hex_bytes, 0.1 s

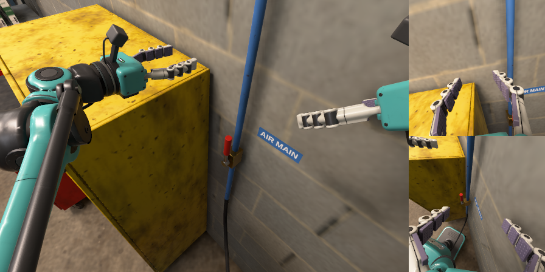R 218 251 271, -18 74 64, 96 0 28, 116. L -61 257 466, 71 14 69, 69 -1 -72, 75. Camera 1854, 0 75 66, 100 0 0

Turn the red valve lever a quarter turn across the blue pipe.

7FC8027FC8008008000007388938077F674D83BB1D
